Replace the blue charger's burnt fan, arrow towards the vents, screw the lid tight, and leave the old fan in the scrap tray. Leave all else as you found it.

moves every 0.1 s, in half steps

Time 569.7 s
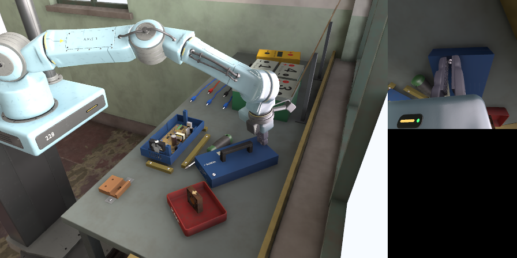C534 R549638429517598512555500417007e469568457

R499494496
R499498496
R500498497
R500500497
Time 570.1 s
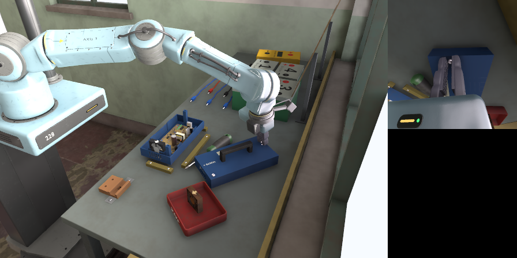C534 R549637428517598512555500417008e469567457

hold
R498500501500502500507
R498500501500502500505
hold
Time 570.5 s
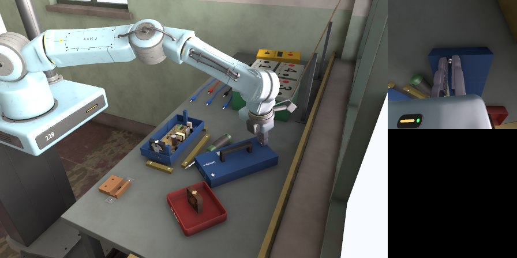C534 R549637428517598512555500416007e469567457

hold
hold
hold
hold
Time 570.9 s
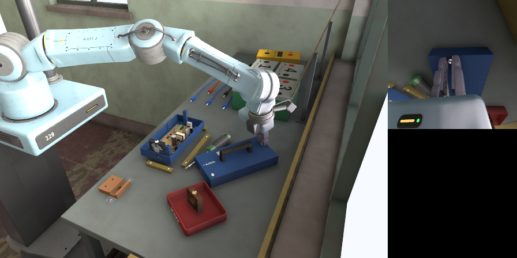C534 R549637428517598512555500416008e469567457

hold
hold
hold
hold
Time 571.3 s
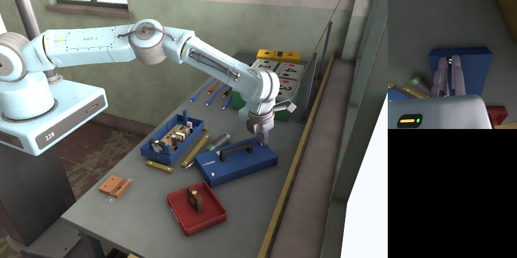C534 R549637428517598511555500416008e469567457

R500500500500500500500
R500500500500500500507
hold
R500498500500500500505
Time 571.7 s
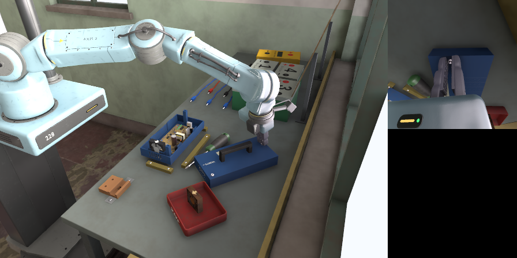C534 R549637428517598512555500416008e469567457

hold
hold
hold
R500500500500502500507
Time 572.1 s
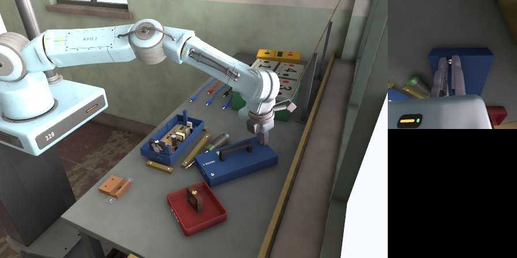C534 R549637428517598511555500417008e469567457

R500500500500502500505
hold
hold
R500502500
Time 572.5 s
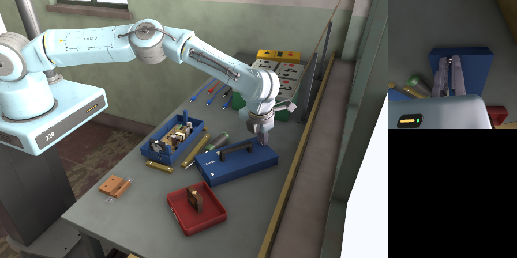C534 R549637428518598511554500416007e469567457

R500504500
R500506500
R500504500500500500512
R500502500
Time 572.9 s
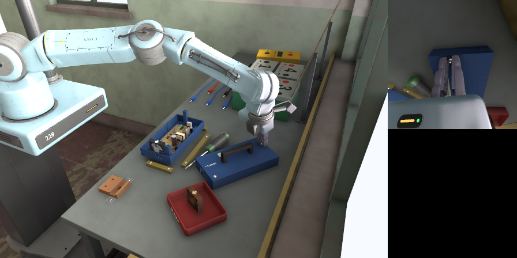C534 R549638428517598511554500416007e469568457

hold
hold
R500500500500502500500
R500496497500516500500
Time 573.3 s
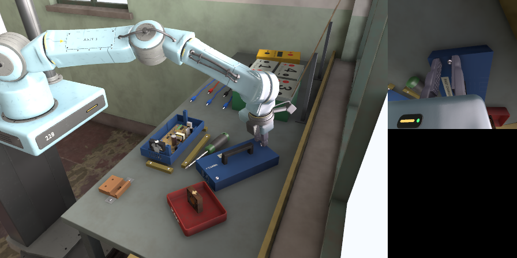C534 R549638428518598511552500415019e469568457

R502492496500532500500
R501492494500546500500
R501494494500554500500
R499498496500554500500
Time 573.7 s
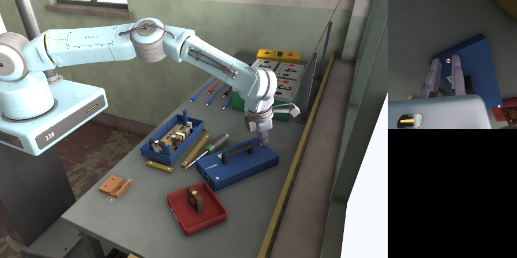C534 R549637427520598504519500402019e469567462

R499498496500544500500
R499498496500526500500
hold
hold
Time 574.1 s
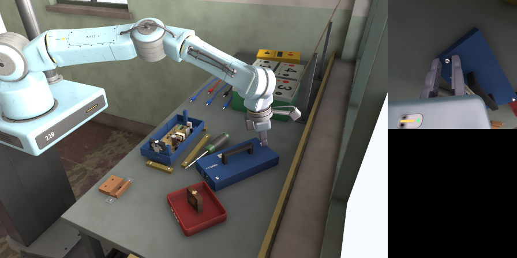C534 R549636426521598501503500400019e469568464

hold
hold
hold
hold
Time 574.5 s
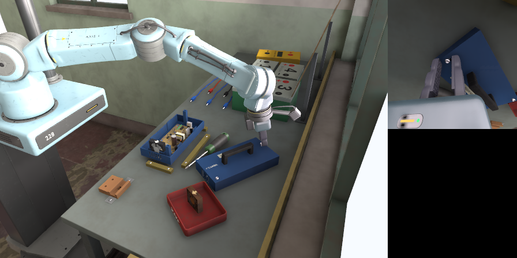C534 R549636426521598501503500400019e469568464

hold
hold
hold
hold
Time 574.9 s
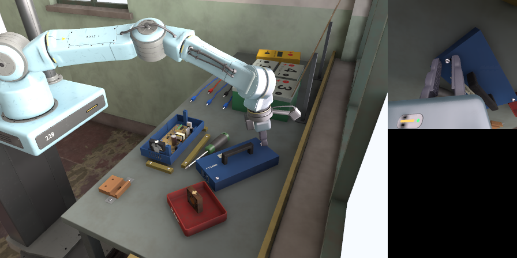C534 R549636426521598501503500400019e469568464

hold
hold
hold
hold
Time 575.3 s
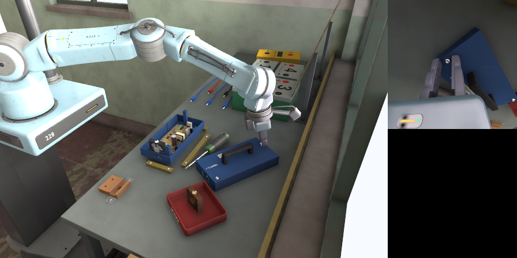C534 R549636426521598501503500400019e469568464

hold
hold
hold
hold
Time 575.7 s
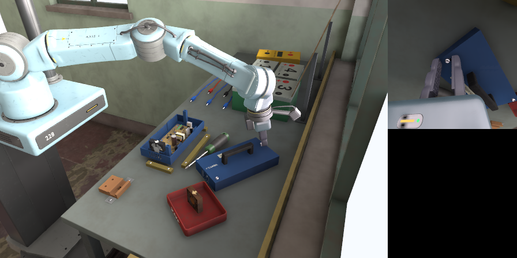C534 R549636426521598501503500400019e469568464

hold
hold
hold
hold
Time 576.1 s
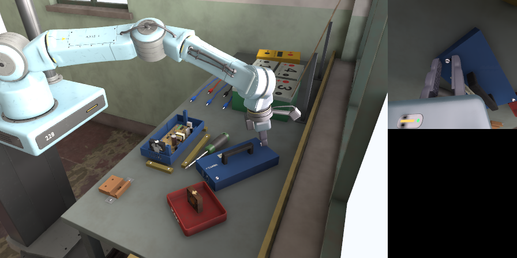C534 R549636426521598501503500400019e469568464

hold
hold
hold
hold
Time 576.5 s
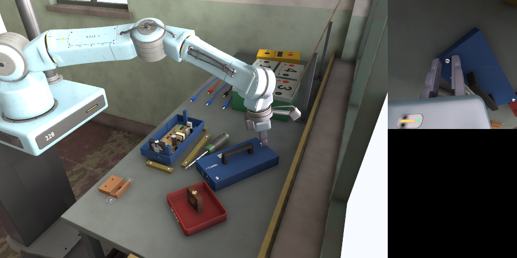C534 R549636426521598501503500400019e469568464

hold
hold
hold
hold
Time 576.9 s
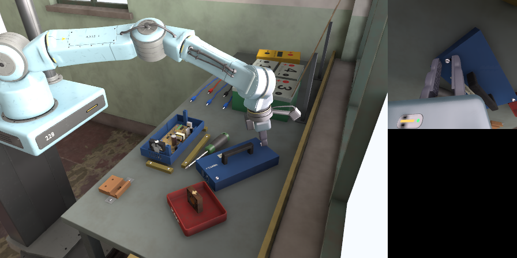C534 R549636426521598501503500400019e469568464

hold
hold
hold
hold
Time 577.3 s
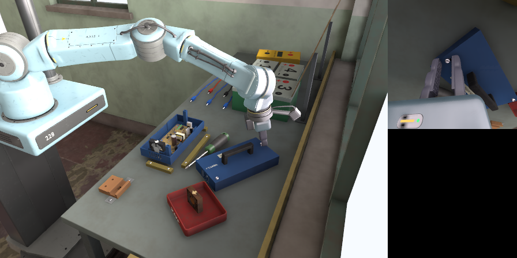C534 R549636426521598501503500400019e469568464

hold
hold
hold
hold
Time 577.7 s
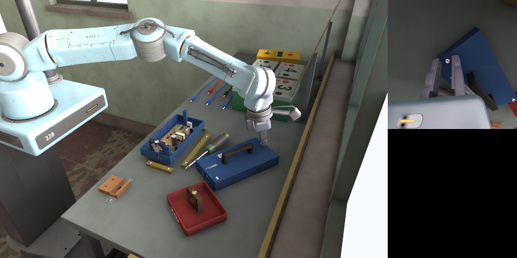C534 R549636426521598501503500400019e469568464

hold
hold
hold
hold
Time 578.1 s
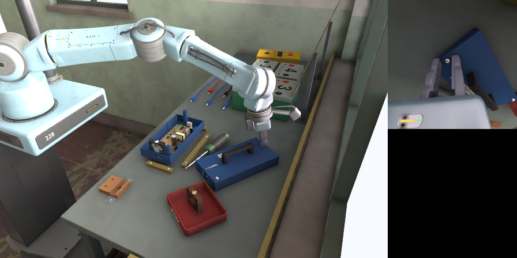C534 R549636426521598501503500400019e469568464

hold
hold
hold
hold
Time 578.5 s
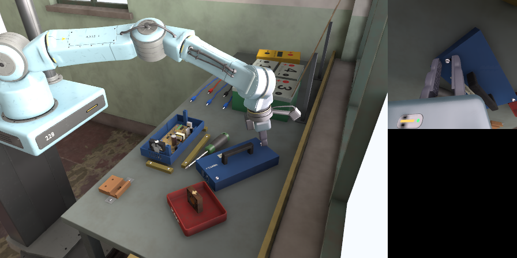C534 R549636426521598501503500400019e469568464

hold
hold
hold
hold
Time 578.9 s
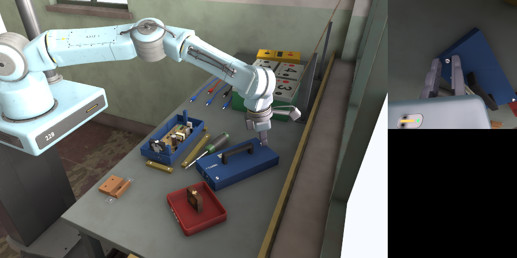C534 R549636426521598501503500400019e469568464

hold
hold
hold
hold
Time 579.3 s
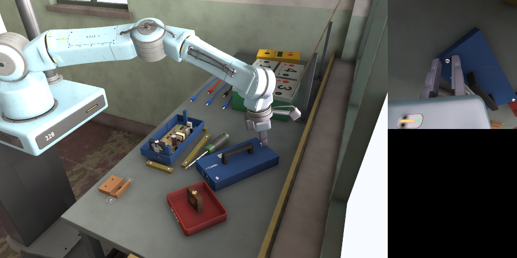C534 R549636426521598501503500400019e469568464

R500506503505500504497e499498483
R498510504511500504500e501498472
R500508500e501500479
R501506502e501502492
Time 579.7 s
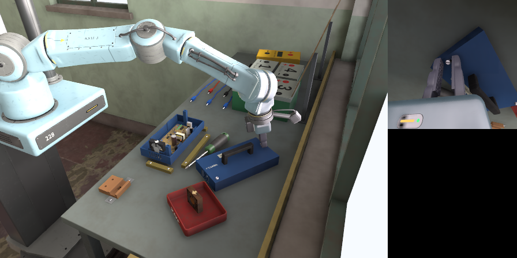C534 R549638427519598506503505400016e469568460

R500506500e502502496
R499508498e502502496
R499510498e500502497
R500512500e502502493
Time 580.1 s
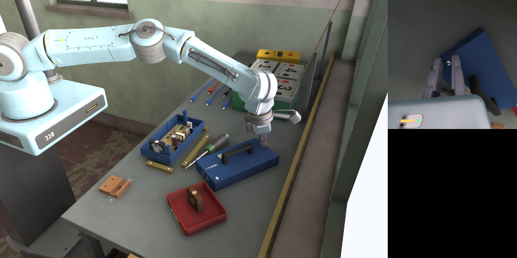C534 R549638427519598505503505400016e469568460

R500516500
R500518500
hold
hold
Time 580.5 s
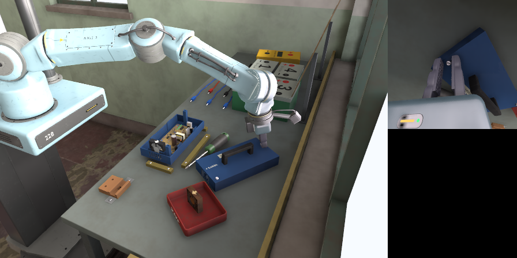C534 R549638427519598505503505400016e469567459

hold
hold
hold
hold
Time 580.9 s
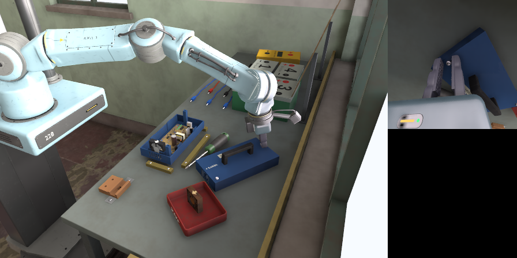C534 R549638427519598505503505400016e469567459

hold
hold
hold
hold
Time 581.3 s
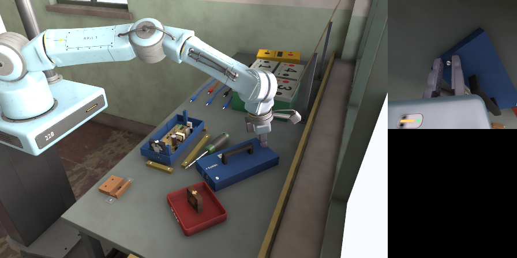C534 R549638427519598505503505400016e469567459

hold
R500518500501500502490
hold
hold
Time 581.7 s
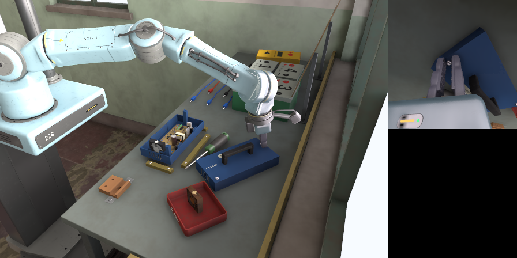C534 R549638427519598506503505400011e469568459

hold
hold
hold
hold
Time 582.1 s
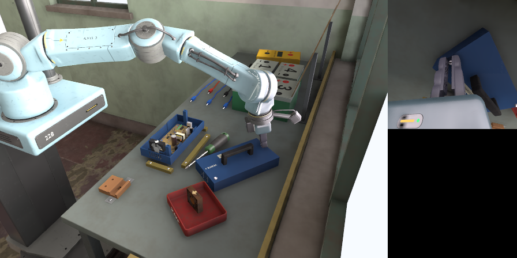C534 R549638427519598506503505400007e469567459

R500520500498500501497
hold
hold
R499520498501500502500
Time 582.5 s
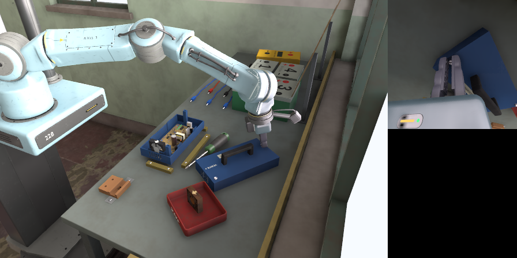C534 R549638427519598505503505400007e469567459

hold
hold
R500512500
R500506500498500501511
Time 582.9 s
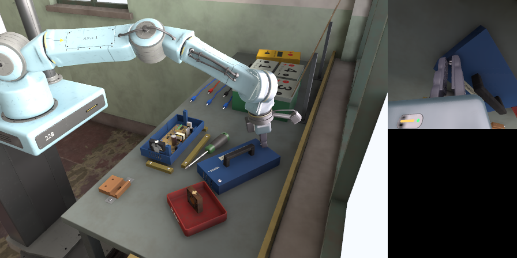C534 R549638426519598506503505400008e469567459

R498504501
R498504501
hold
R500500500
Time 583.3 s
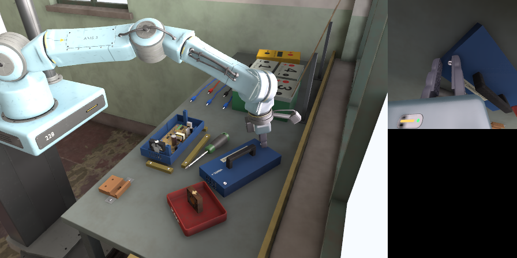C534 R549638427519598505503505400018e469567460

R502486499494498499500
R500466497490496497500
R500442500494494495500
R497424502498490491500
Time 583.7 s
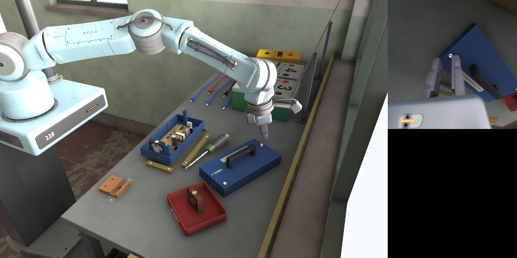C534 R549629426522598501507500400018e468562463

R478422507501482489500e482410529
R454434516501474489500
R433460522503468490500e471414548
R421488526502466493500e472438552
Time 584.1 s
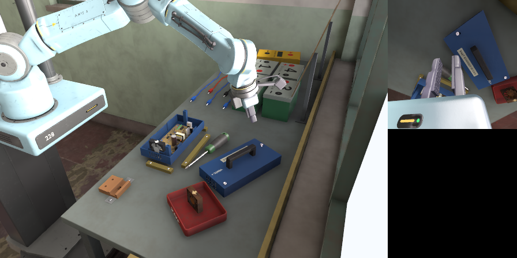C534 R538617430529595508527500404018e463542471

R411500526501464492500e471444548
R398500531504460489500e468442543
R391500532505458491500e469448535
R393502532507458492500e471454525
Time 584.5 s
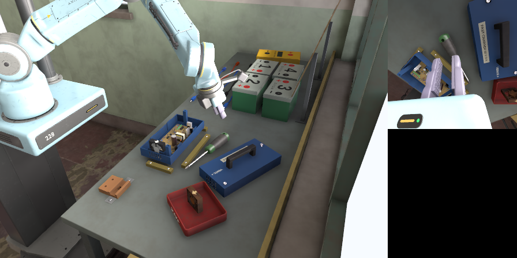C534 R516617436531593520554500416018e456530480

R392502533507458492500e475462520
R391500532508458491500e474456505
R391500532509458493500e476458496
R388500532509456493500e478464492
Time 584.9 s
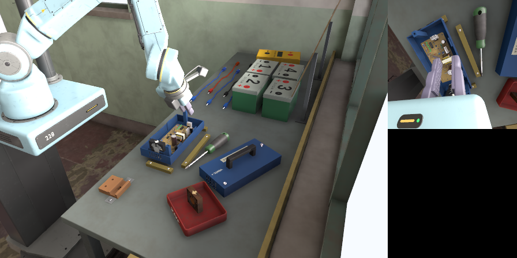C534 R492617443529589535578500437018e450520482

R395514534508460494500e489484499
R406536532508470497500e505510504
R425550528504480499500
R452552520503492500500
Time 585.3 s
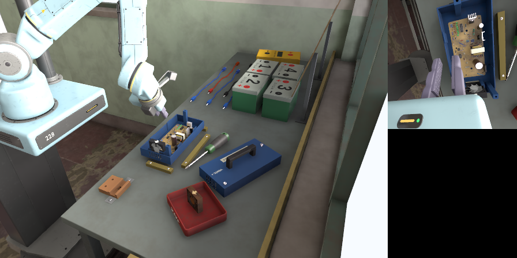C534 R473625450524587544589499454018e450520483

R476538508e519536511
R491518505
hold
hold
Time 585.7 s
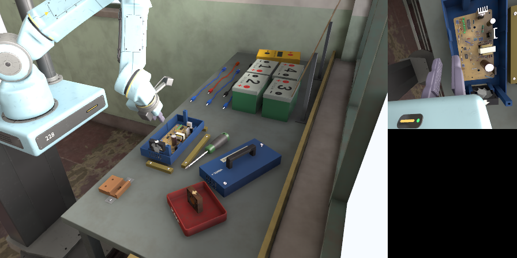C534 R471628451523587544588500453018e452525484

hold
hold
hold
hold
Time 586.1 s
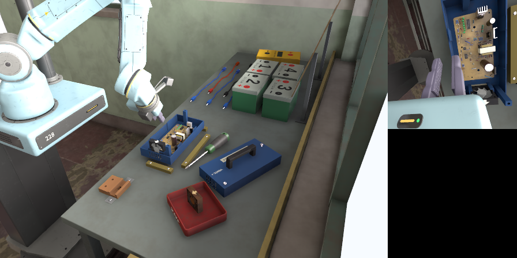C534 R471628451523587544588500453018e452525484

hold
hold
hold
hold
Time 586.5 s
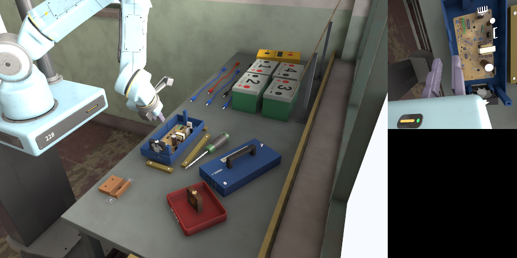C534 R471628451523587544588500453018e452525484

hold
hold
hold
hold
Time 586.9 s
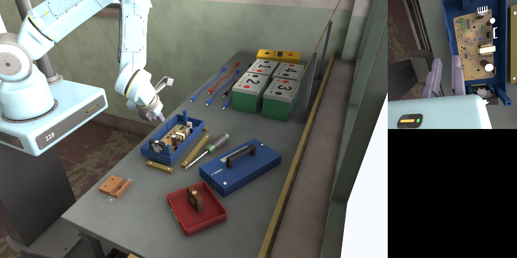C534 R471628451523587544588500453018e452525484

hold
hold
hold
hold
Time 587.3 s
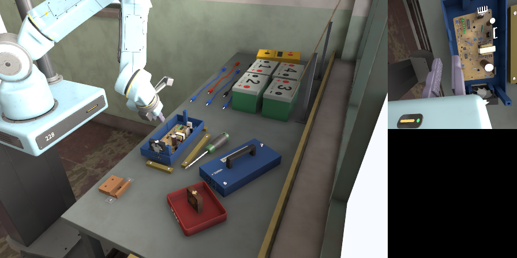C534 R471628451523587544588500453018e452525484

hold
hold
hold
hold
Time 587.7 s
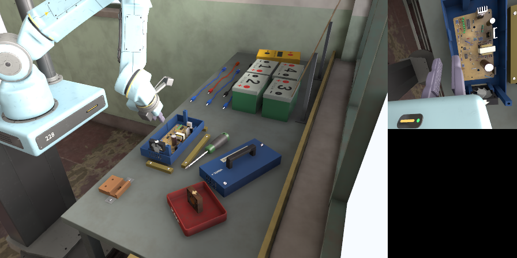C534 R471628451523587544588500453018e452525484

hold
hold
hold
hold
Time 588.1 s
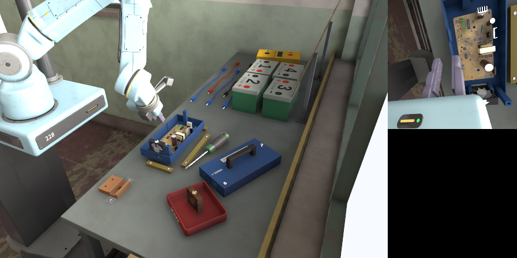C534 R471628451523587544588500453018e452525484

hold
hold
hold
hold
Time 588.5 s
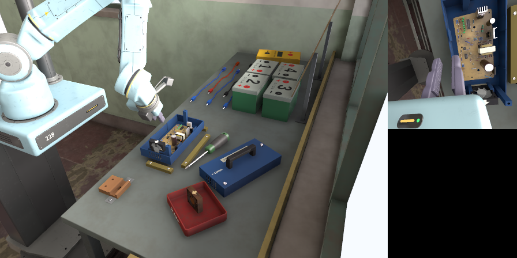C534 R471628451523587544588500453018e452525484

hold
hold
hold
hold
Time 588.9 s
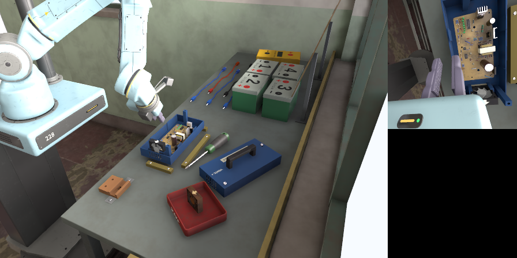C534 R471628451523587544588500453018e452525484

hold
hold
hold
hold
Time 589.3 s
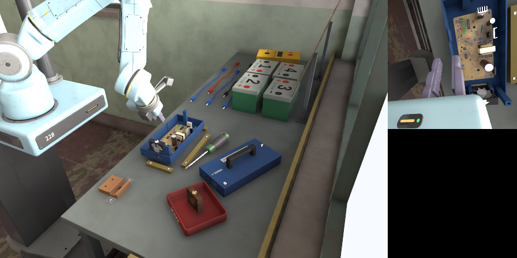C534 R471628451523587544588500453018e452525484

hold
hold
hold
hold
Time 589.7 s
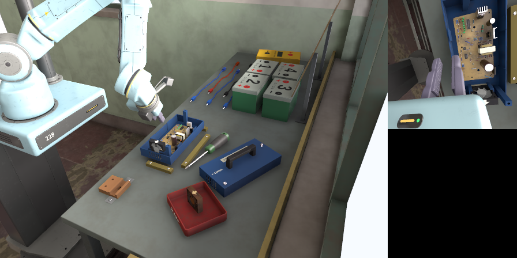C534 R471628451523587544588500453018e452525484

hold
hold
hold
hold
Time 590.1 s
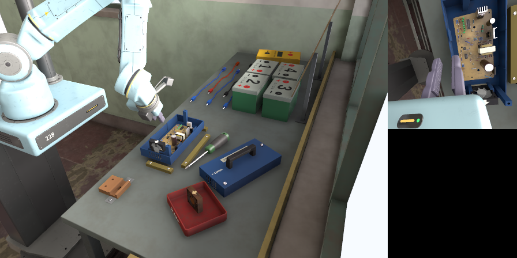C534 R471628451523587544588500453018e452525484

hold
hold
hold
hold
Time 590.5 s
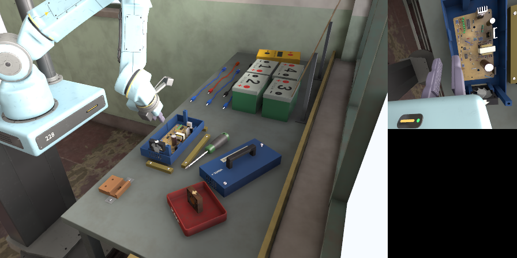C534 R471628451523587544588500453018e452525484

hold
hold
hold
hold
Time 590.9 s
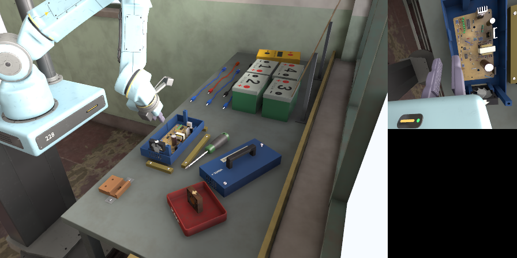C534 R471628451523587544588500453018e452525484

R500518500500500500497
R498534501e520540510
R498536501e520552520
R498532501
